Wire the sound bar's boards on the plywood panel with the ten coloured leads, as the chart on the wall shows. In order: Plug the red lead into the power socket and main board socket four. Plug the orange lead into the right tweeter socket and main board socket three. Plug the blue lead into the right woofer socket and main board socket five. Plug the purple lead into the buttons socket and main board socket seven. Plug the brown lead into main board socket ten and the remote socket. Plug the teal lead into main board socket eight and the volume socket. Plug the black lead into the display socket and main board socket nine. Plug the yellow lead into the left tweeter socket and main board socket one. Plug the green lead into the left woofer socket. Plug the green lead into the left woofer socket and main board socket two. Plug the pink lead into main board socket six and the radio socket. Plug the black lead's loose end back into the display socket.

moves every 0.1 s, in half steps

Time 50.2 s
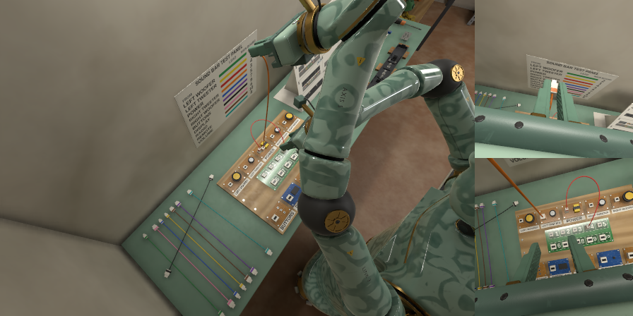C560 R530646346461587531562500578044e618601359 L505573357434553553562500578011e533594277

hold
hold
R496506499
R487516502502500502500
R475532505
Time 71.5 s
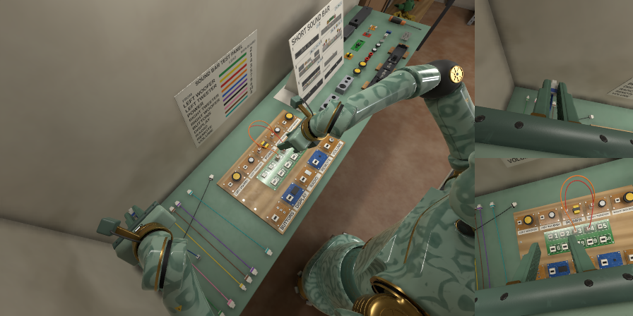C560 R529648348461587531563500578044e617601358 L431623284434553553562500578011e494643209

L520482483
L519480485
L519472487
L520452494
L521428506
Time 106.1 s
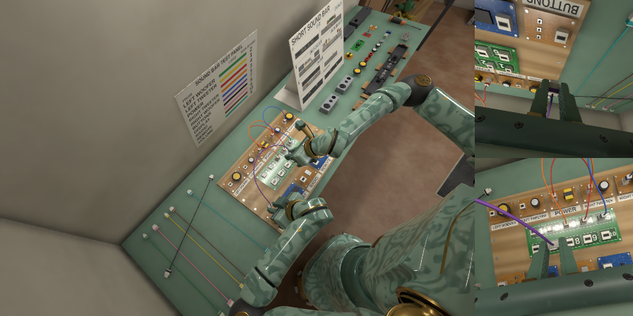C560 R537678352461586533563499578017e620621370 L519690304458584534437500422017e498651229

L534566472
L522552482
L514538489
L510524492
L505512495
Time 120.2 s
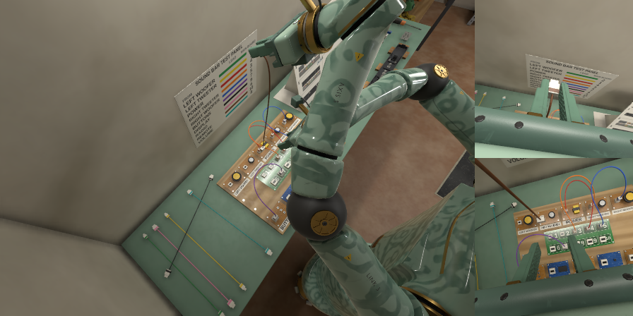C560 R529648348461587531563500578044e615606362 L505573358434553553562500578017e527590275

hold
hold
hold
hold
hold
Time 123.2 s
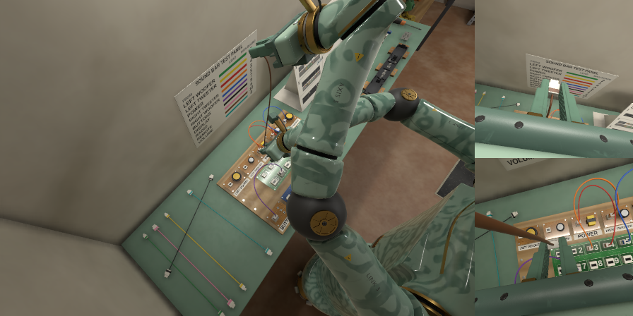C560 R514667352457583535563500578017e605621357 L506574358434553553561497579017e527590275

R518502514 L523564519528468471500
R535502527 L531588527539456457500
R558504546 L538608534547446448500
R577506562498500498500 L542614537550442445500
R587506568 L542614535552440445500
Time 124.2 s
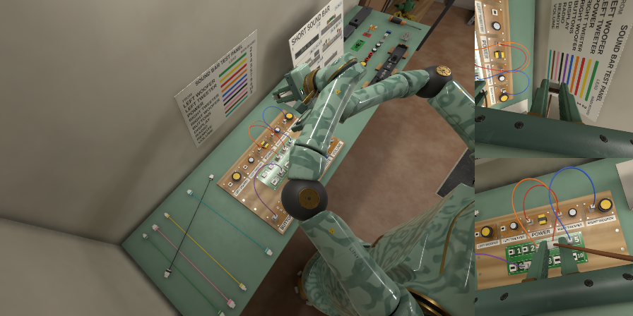C560 R547670379458584533563500578017e640623380 L524627374443570543447428546017e529611287

R585506566500502498500 L553604519542430453500e528534526
R587506568 L556602515540428453500e531540527
R587508568498500498500 L558604514542428453500
R588508568498500498500 L558606515542426453500
R588506568 L558608515542426453500
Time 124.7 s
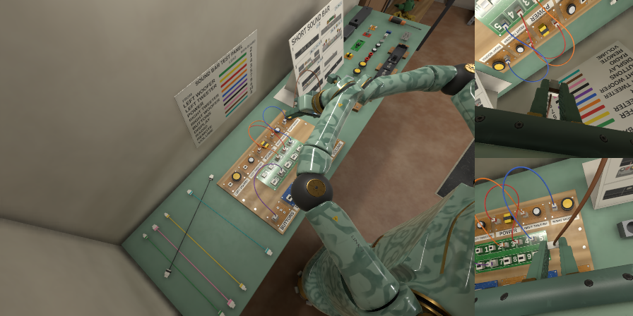C560 R570672397459585533563500578017e665626384 L539656379449578536414455474017e537622294

R585508566498500498500 L557604511539430455500
R576512560 L555600501534440462500
R567516552 L553598492527452469500
R548520536500502498500 L548596483519464477500
R527520520 L543592478513476486500
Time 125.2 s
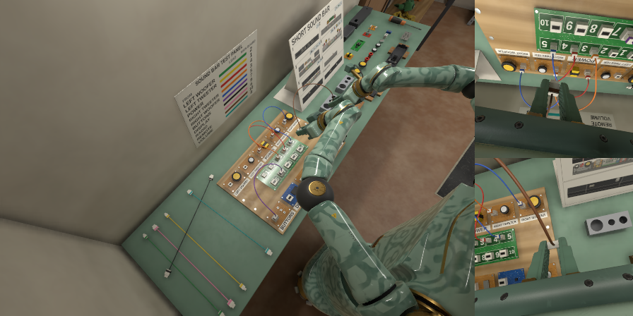C560 R589676411460586532563500578017e682630382 L553683380457583534432495427017e542637297

R509512506 L531586479508484491500
L519578487503492494500
L509560494
L503542496
L500526498e502508500
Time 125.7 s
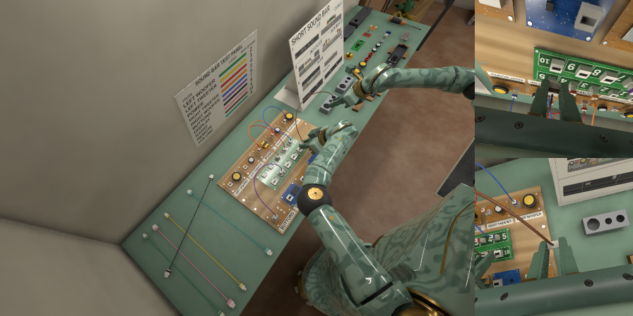C560 R590678412461586533563500577017e682630381 L557701377458584534437500422017e544647296

L500514498
L500504500
hold
hold
hold
L500504498500498500500
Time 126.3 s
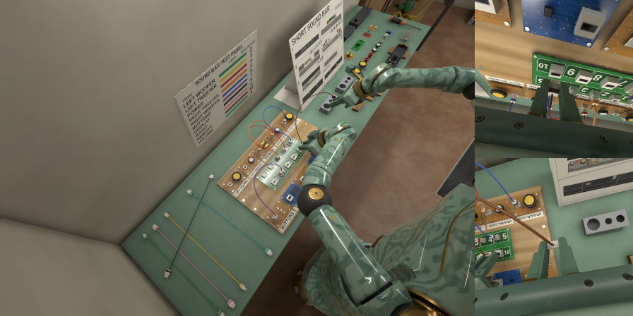C560 R590678412461586533563500577017e682630381 L557703377458584534437500422017e544648296

L503508496
L503512496
L502514498502500498500
L500516498
L500518498
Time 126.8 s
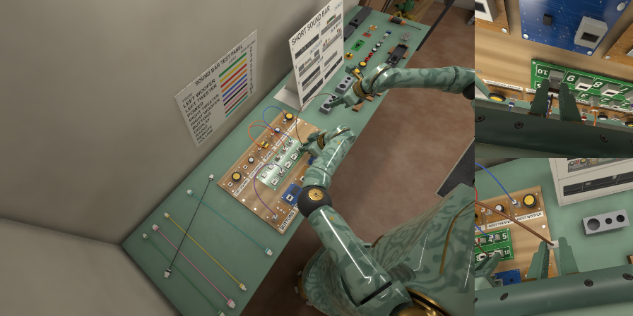C560 R590678412461586533563500577017e682630381 L558706377458584535438502422017e544649296

L498522500
L498526502
R500502502
L498514500
L498508500
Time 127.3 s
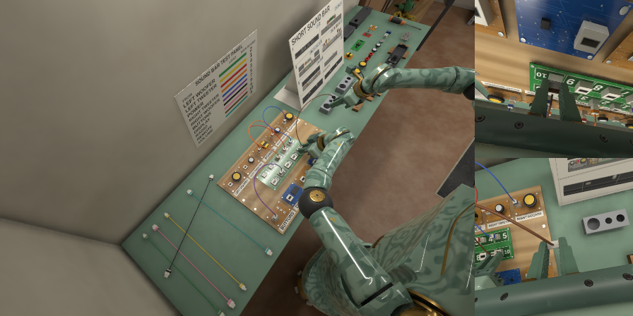C560 R590678412461586533563500577017e682630381 L558708377457583535438502422017e545650296

L500502498
L500500498
hold
hold
L500500498498500500515
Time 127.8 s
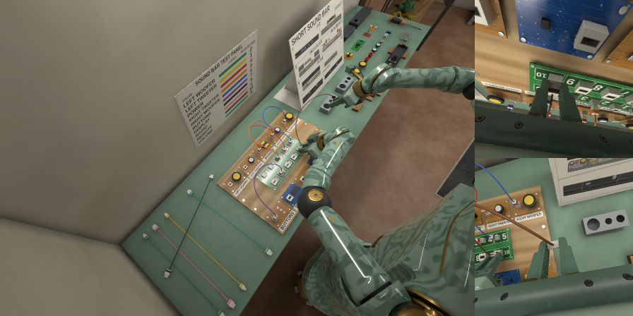C560 R590678412461586533563500577017e682630382 L558708377458584535438502422017e545650296

hold
hold
hold
L502494498
L507486495
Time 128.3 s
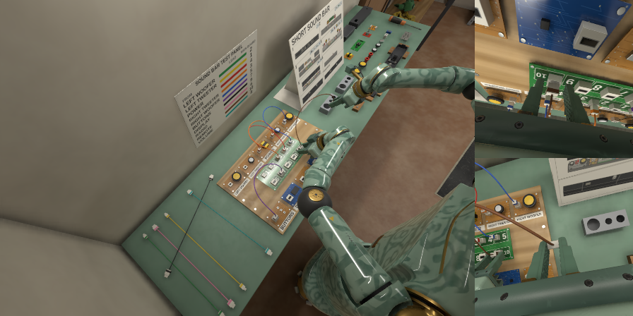C560 R590678412461586533563500577017e682630381 L558707376458584534438501422032e545650296

L513468488
L520448481
L520430480e484460501
L516416483500504500500
L497416485495516503503
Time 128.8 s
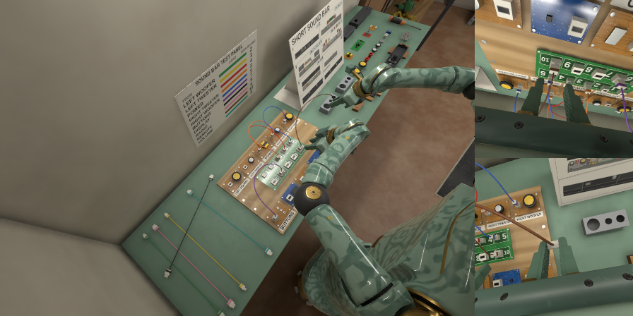C560 R590678412461586533563500577017e682630381 L562691372459584535436501423033e541643296

L471428484486536507500
R497502485 L440446482479560512500
R491508464 L414464479473580515500
R482514437e491496502 L400474478470592517500
R474520415 L398478478470594517500
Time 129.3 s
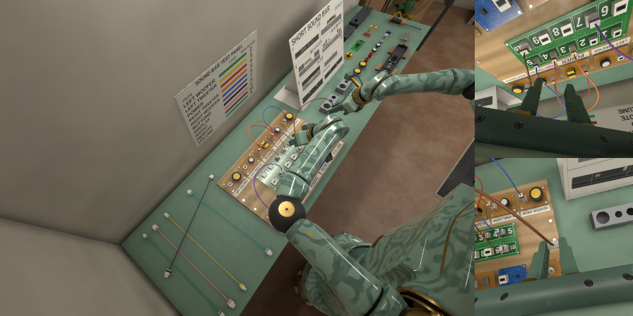C560 R587680403461586533563499577017e681630382 L543680367473588539404480479035e523638285

R471526400 L401478476470594517500
R472530395 L403480477470594517500
R470528394 L400480478470596519500
R468530392 L398478478470598519500
R469534398 L399480476471594521500
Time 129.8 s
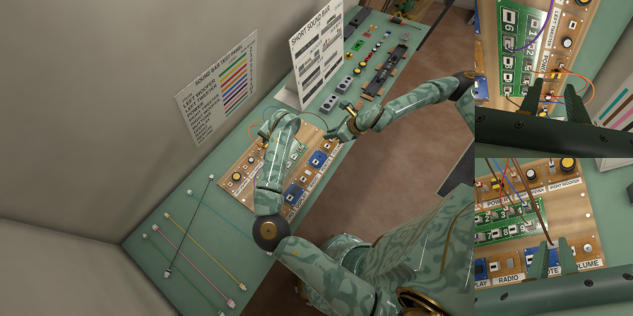C560 R579688376461586533563499577017e670632383 L516674361489595529428472564035e513637275

R469542408 L399486472473590523500
R471548431 L401502464480580531500
R475554450 L399520456488570540500
R482550468e464526495 L396534447495562548500
R487538481 L399542443498556551500
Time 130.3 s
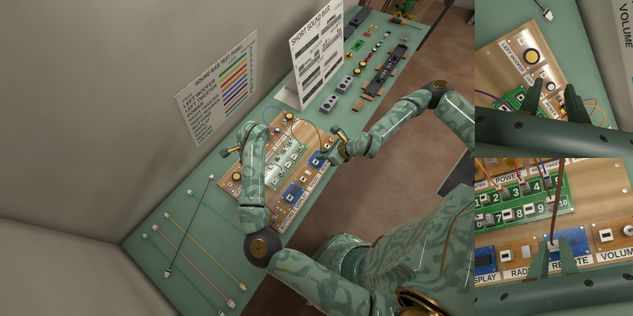C560 R573701362461586533563499577017e654640382 L490678350475593526492471595035e507639267

R494524491 L403544442500552551500
R499514496 L403544442502552551500
R500506498 L403544442503550549500
L403544444501548547500
R500500500 L412546452499540545500
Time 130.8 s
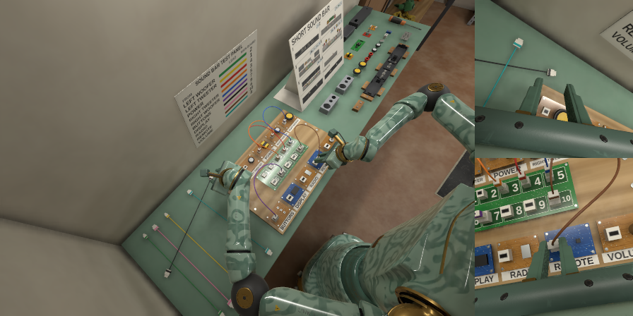C560 R572704361460586533563500578017e653642382 L464690335452576544546479587035e499650242

L424544461501526539500
L434546471502514533500
L441546476502508529500
L445546477500504529500
L447544479501502527500
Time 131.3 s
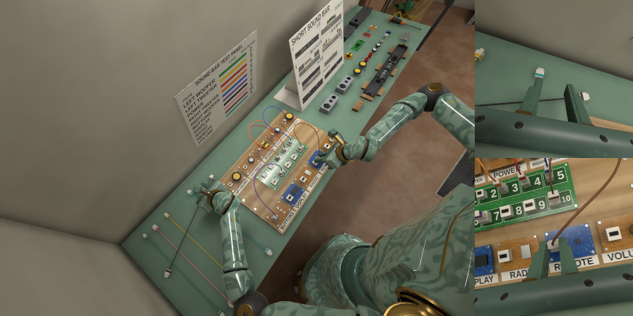C560 R572704361461586533563500578017e653642382 L447702328437560550559495581035e500657232

L454538483502502523500
L468526488501502516500
L483514493
L494504497501500504500
hold
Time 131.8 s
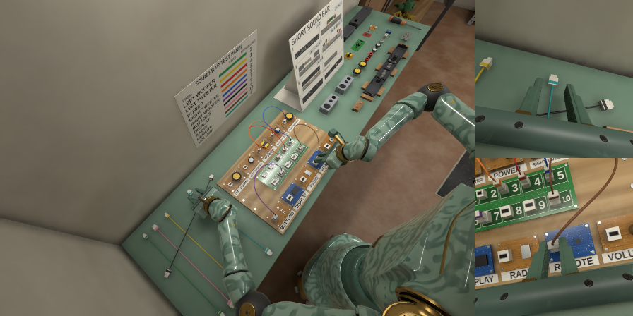C560 R572704361461586533563500578017e653642382 L441708326432553551560500580035e501660232

hold
L500498500
R500502498 L498500502500498500489
R500506498 L493504507
R502510498 L486510511
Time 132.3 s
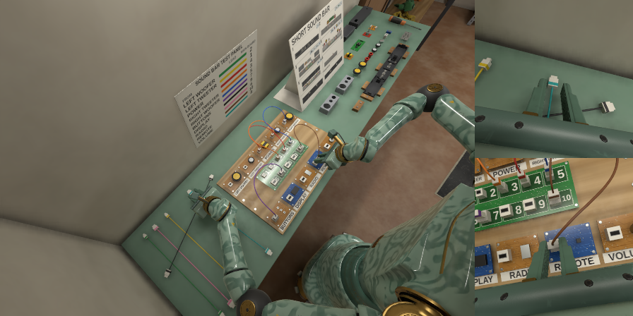C560 R572705361461586533563500577017e652642382 L440708327432553550559500580024e502661233

R502512498 L480516517
R500516500 L481518515
R500516500 L486516511
R500518500 L491512506500498500500
R500524502 L495512507
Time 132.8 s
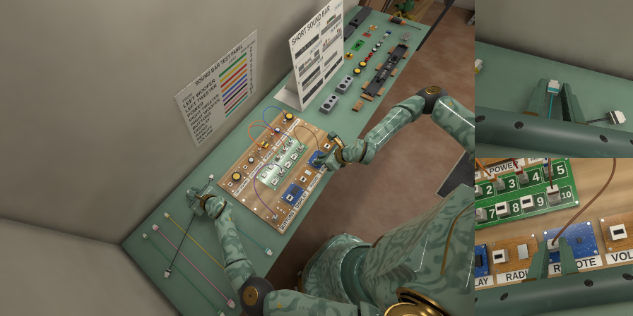C560 R572708361460585533563500578017e652645381 L436713330431553550559500581024e503662240

R498524502 L495510505
R498520502
R500514500 L498502502500500500476
R500506500
R502502500
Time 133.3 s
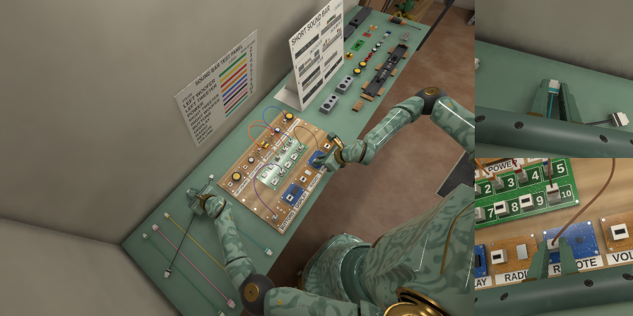C560 R572708361460586533563500578017e653645381 L436714331431553550559500581017e504663241

hold
hold
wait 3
R500502498498500498515
hold
R500500500500500500500
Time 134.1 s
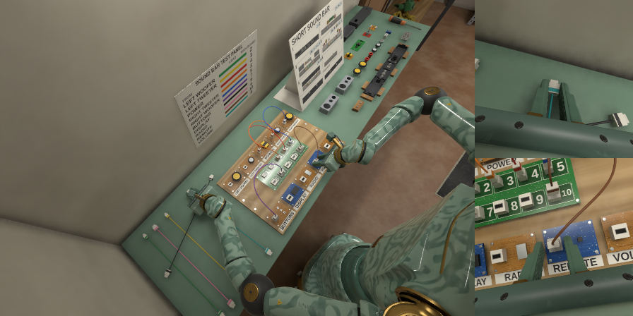C560 R572709361461586532563500578032e652645381 L435714331431553550559500581017e504663241

L500500498
R502494498 L500496498
R507484495 L500488498
R514468489 L505466497
R522448484 L512442492500502500500
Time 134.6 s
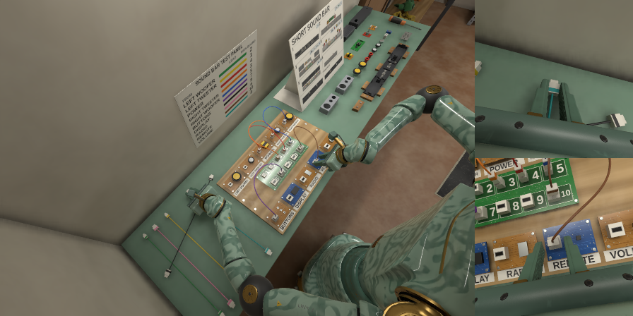C560 R573706360460586532563500578032e653644382 L436711330431553550559500581017e503662240

R522428482 L517416487500504500500
R520410483 L522398482500504500500
R515398487e503426505 L526384481500504498500
R510392492 L526376481500504498500
R505388497 L523370484500504500500e483438464
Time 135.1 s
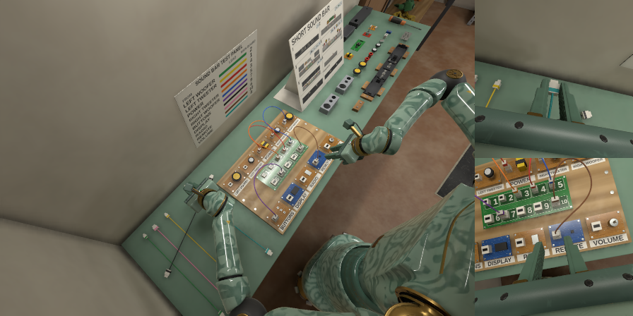C560 R578682356460586532563500578032e655628383 L441684326433553552561500579017e498650227

R502388498 L523368488
R490398498 L522368492
R473412495 L522364492
R449432490500498498512 L520364490
R425458485 L521368486
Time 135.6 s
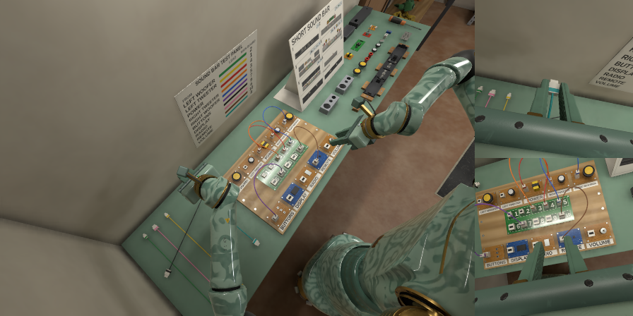C560 R572658355461586532563500578033e652611380 L447650323433553553562500578017e495636224

R409472484500500500500 L523376484
R403478483 L524392482
R402478481 L524418482
R404480481 L522448482
R405482483500498502500 L520470483
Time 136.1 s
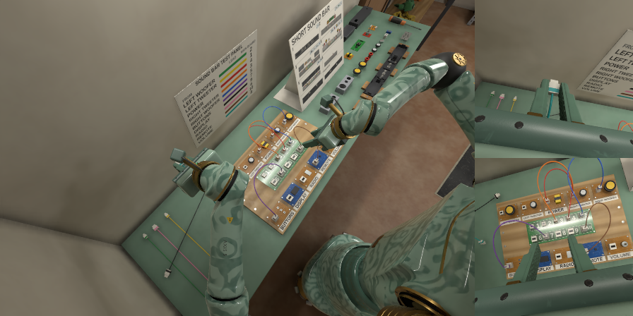C560 R548652351461587532563499578044e629607372 L454626318433553553562500578017e495627224

R405482483 L520480483
R420484484500500502500 L519482485
R441488488 L519482485
R469492494 L519482485
R488496500 L522482484
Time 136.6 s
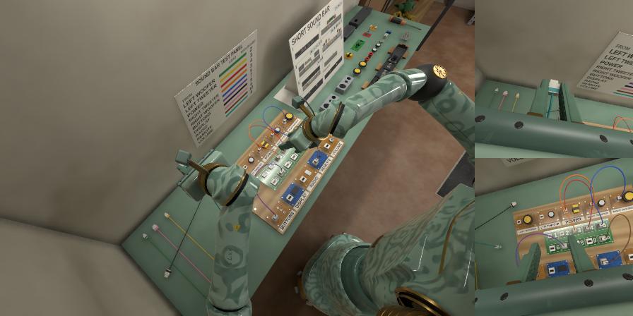C560 R529648348461587531563500578044e615607362 L458621314434553553562500578017e495625221

L519472485
R500500500500500500500 L518458491
L522434504
L528410522e506448542
L537396538
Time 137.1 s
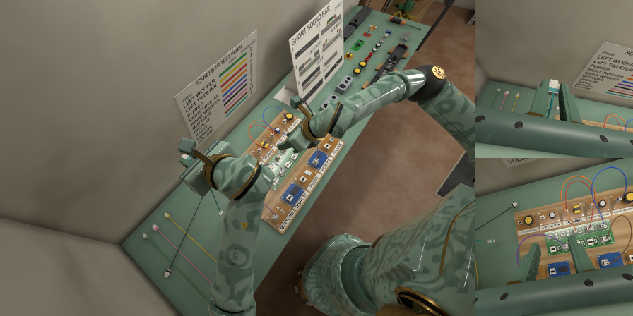C560 R529648348461587531563500578044e615607362 L464607314434553553562500578017e496617225

L548390548
L555392554
L556392558
L563406563
L571428573
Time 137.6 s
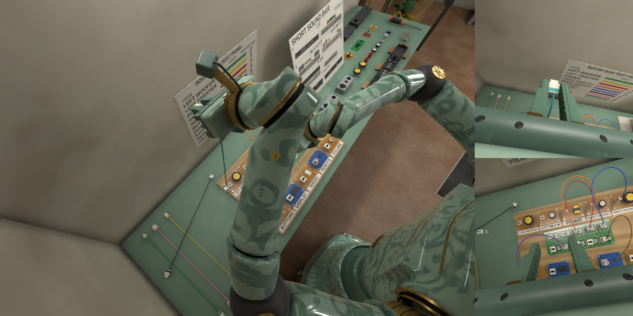C560 R529648348461587532563500578044e615607362 L477580329434554552562500578017e504598246

L574454578
L573474575
L568488568
L560494559
L553494553
